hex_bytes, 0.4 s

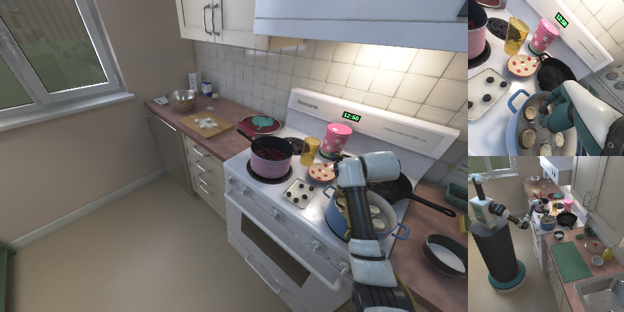R 415 501 438, 0 100 0, 61 0 79, 8, tips 15 31 124, 15 65 125, 7 44 68, -10 41 61, -22 40 56. Base. Head 2 38. Camera 1564, 0 62 79, 100 0 0

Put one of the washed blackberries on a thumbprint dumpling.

3A47B27F57FF7FEB18FFF800800800800800800800800800800800800800800800800800800800800
